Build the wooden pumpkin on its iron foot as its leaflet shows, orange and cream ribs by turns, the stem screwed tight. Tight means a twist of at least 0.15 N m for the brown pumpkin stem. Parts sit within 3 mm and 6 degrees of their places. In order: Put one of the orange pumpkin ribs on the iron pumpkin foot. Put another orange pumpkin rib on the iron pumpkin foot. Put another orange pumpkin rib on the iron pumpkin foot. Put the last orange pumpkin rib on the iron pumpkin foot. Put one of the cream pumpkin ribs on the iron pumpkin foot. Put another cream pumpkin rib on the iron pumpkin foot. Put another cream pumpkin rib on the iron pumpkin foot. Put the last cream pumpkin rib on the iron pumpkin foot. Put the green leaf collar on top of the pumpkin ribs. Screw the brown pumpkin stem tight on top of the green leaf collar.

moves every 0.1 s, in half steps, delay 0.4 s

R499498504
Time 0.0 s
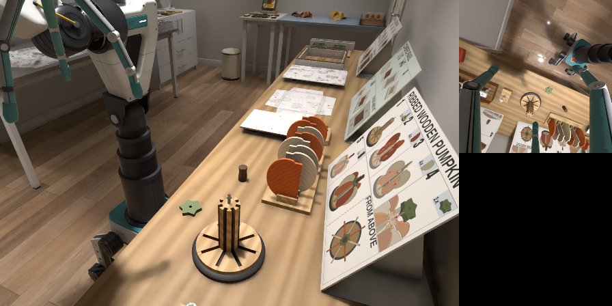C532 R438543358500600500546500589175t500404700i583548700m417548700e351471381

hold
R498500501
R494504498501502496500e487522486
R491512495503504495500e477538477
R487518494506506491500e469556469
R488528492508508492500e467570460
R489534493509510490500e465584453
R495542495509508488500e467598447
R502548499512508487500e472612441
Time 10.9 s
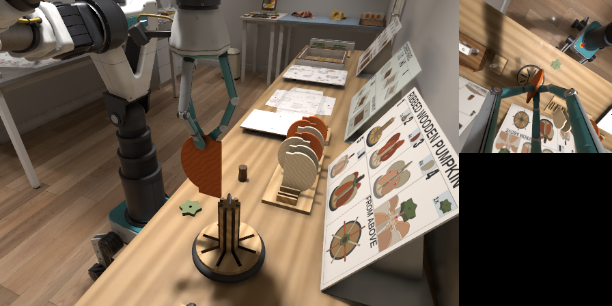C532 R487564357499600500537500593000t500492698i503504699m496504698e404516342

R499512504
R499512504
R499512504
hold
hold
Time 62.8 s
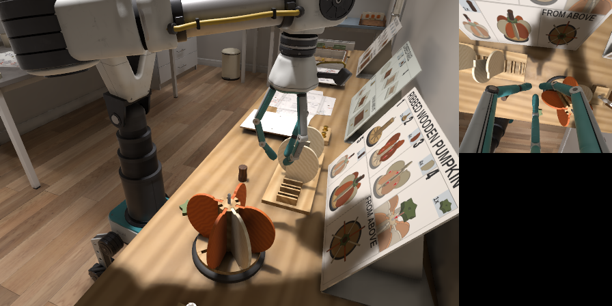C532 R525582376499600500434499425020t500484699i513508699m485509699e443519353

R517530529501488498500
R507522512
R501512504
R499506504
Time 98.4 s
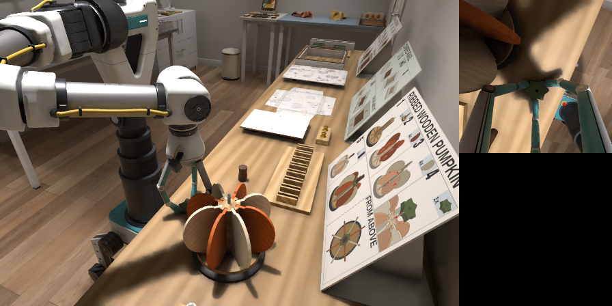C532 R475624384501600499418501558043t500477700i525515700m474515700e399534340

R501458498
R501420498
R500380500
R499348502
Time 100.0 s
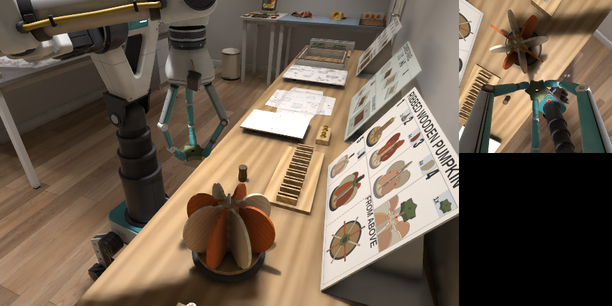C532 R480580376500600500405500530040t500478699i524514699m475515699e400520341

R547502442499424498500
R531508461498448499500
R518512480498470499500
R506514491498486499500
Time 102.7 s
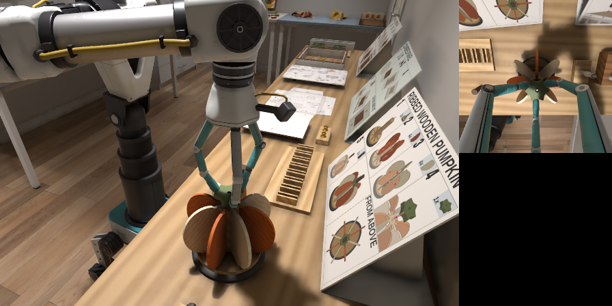C532 R499587353500600500422500438040t500478699i524514699m476515699e411523342

R499516504
R499518504
R499516504
R499510502t500505499i490495498m509495498
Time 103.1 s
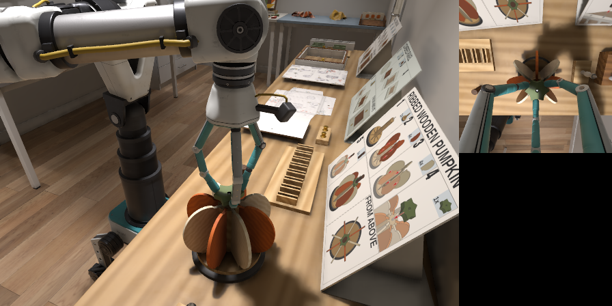C532 R499587353500600500422500438040t500478699i524515699m476515699e411523342

Rt500499500i500500501m500500501
Ri501500500m499500500
Rt500499500i501501500m499501500
Rt500499500i501501499m499501499
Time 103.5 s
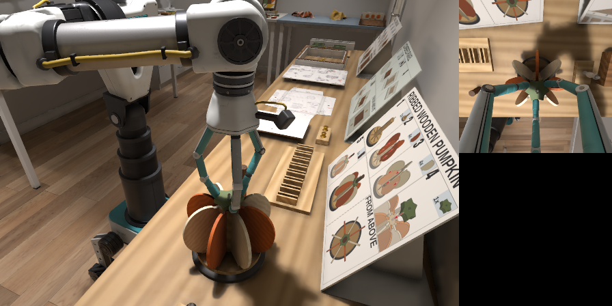C532 R499591353500600500422500438040t500478699i524515699m476515699e411524341

hold
R499494504
R499486504t500497500
R499472504t500496500i499499500m501499500
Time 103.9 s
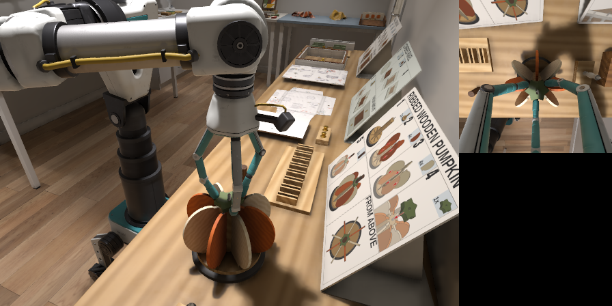C532 R499591353500600500422500438044t500476699i526516700m474516699e411524341

R499456504m501498501
R499450510500498500500t500498501
R502456523500492500500i500499501
R507470552500480500500t500501500i499499500m502499499
R511484588500464500500t500501500m501500500e523486506
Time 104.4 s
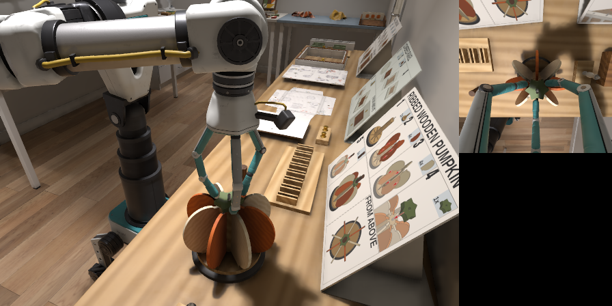C532 R499590353500600500422500438047t500474699i526516699m473517699e411524341

R516492624500448500500t500501500m501499500
R519496654500436500500t500505499i494497499m506497499
R522502674500428500500t500502500i499499501m502499500
R523510682500424500500t500502500i499499500m502499500
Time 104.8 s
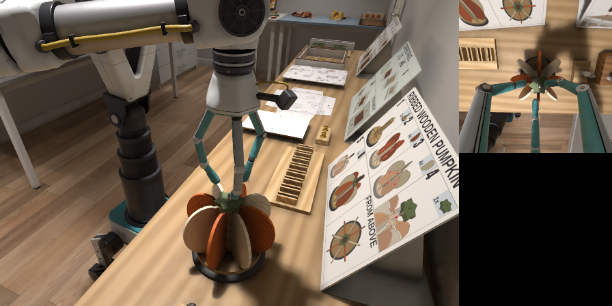C532 R500583356500600500424500435046t500471700i526515699m474515699e412522342

R524536680502424501500t500507498i493496498m508495498e596504530
R520574671502428501500t500501500i499500500m500500501
R515608643502440501500t500498501m498501501
R511624606502456501500
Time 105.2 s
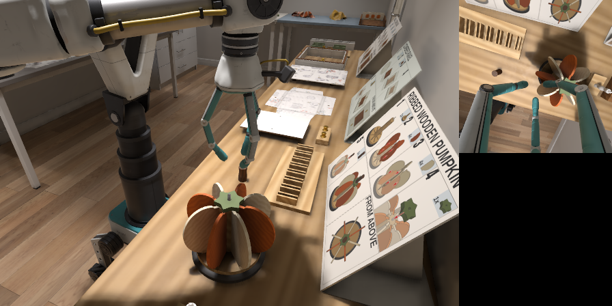C532 R502582378500600500449500414037t500475699i522513699m479513699e421519344

R507614568502472501500
R501592535
R500562516501494498500
R498534506
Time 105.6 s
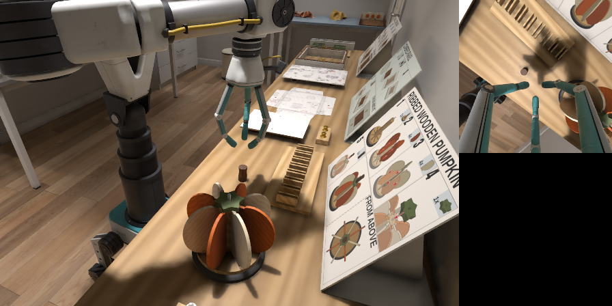C532 R506592405500600499487499401035t500476699i520512699m480512700e438521350

R499514504
hold
hold
hold
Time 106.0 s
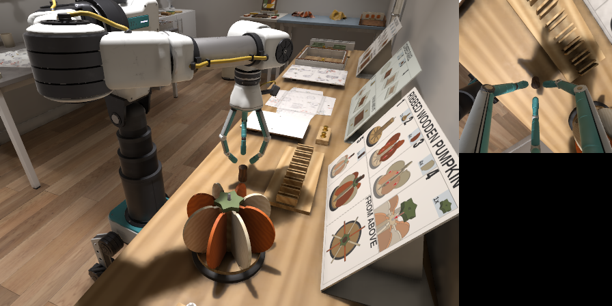C532 R507609414499600500499500400037t500475700i521513699m479512700e444529352

R499502502
R499506502
R499516502
R499524502
R499530502
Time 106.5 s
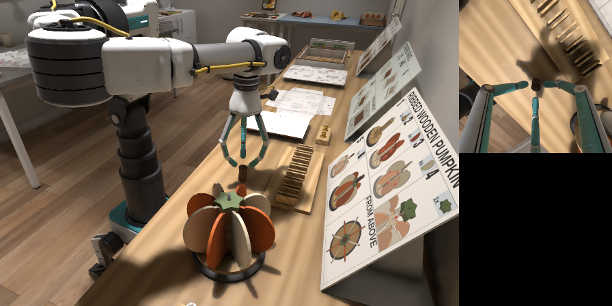C532 R507611414500600500499500400037t500475700i521513699m479512700e444530352

R499532502t500503500i498499500m503498500
R499526502t500509500i493496500m508496500
R499520504t500506500i491495500m505497500e500506500
Rt500506500i496498500m505497500
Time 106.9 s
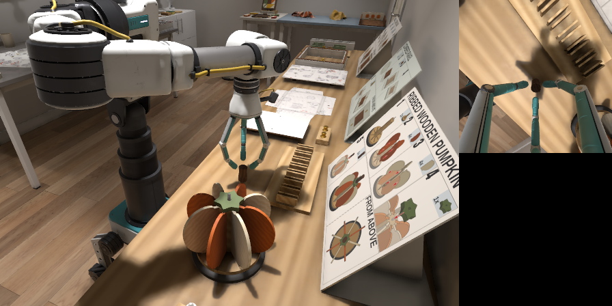C532 R507613414500600500499500400037t500475700i521513699m479512700e444532352

Rt500502500m501499500
Rt500508497i492495497m510494496
R499498502t500514495i483490494m518490493
Ri485491494m516491494
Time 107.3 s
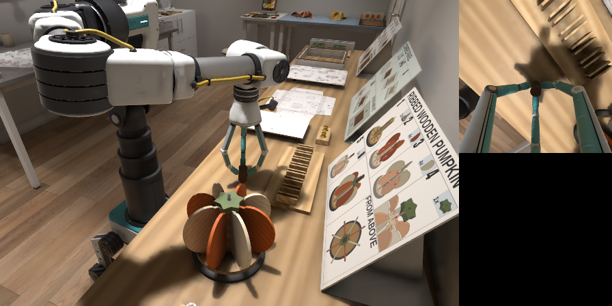C532 R507618414500600500499500400023t500482700i515509699m484509700e444534352

Ri484490494m516491494
Rt500512496
R499496502
R499486502m516490494
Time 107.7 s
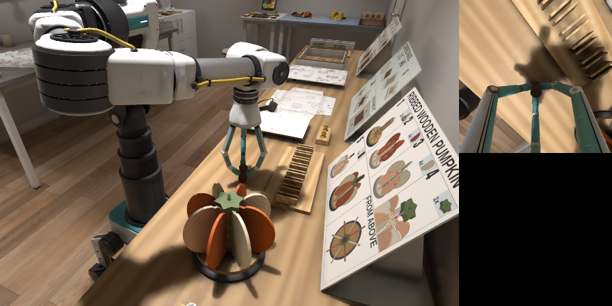C532 R507619414500600500499500400017t500486699i513508699m487507699e445533352

R499472502i483490493
R499438502t500513496
R499402504m517490493
R499364504
R499340504e491428504
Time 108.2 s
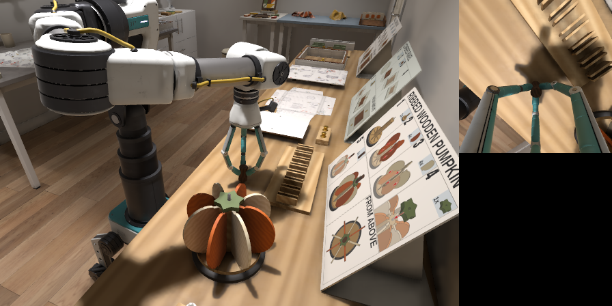C532 R507619414500600500499500400016t500486698i513508699m488507699e445533352

R499334502e488422505
R499342498499498502500
R495376480499488502500
R491410456499476502500
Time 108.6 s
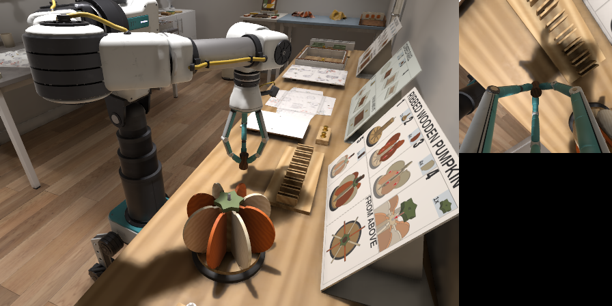C532 R507609414500600500499500400016t500487699i513508699m488507699e444528352

R486450415500454500500i481489492m518490492
R479474378500436500500
R475492348500420500500
R473496331499412502500m518490493e405524462
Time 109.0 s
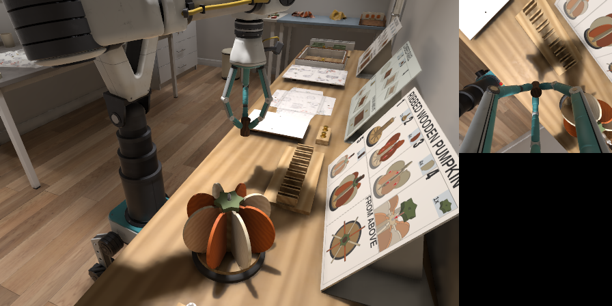C532 R507583413500600500500500400016t500487699i513508699m488507699e442516353

R473498325498406501500t500514495
R473498325498406499500
R473500339498412499500
R475500361498424499500
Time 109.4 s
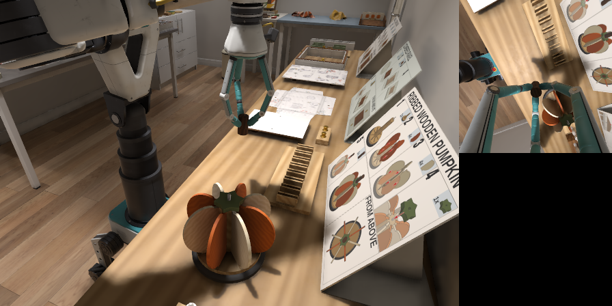C532 R505574396500600501531500405016t500487699i513508699m488507699e431517348

R482504398498442499500i480488491m519490492
R488508437498462501500
R494512469498480501500
R499514489
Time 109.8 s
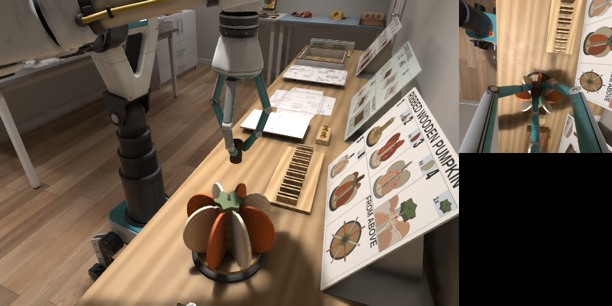C532 R500574367500600501574501432016t500487698i513508699m488507699e417521343

R500512500498496499500t500514495i479488491m520489492
R499508504
R499504504
hold
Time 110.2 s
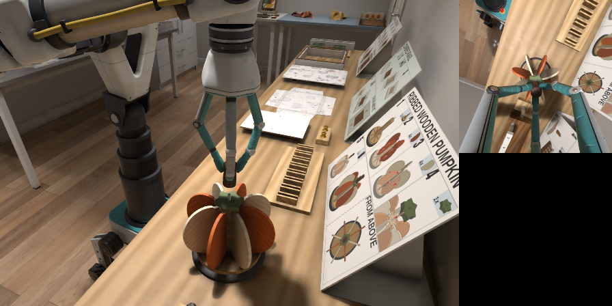C532 R498576353500600501589501454016t500487698i513508699m488507699e412522342

hold
hold
hold
R499500502
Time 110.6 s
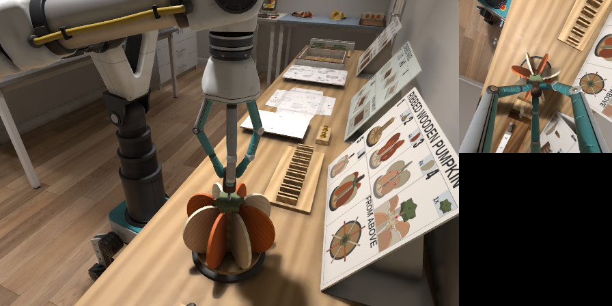C532 R498578353500600500590500456016t500487698i513508699m488507699e412523342

R499502502
R499506502501500498500
R499510504
R499512504
R499512504
R498510501m520490492
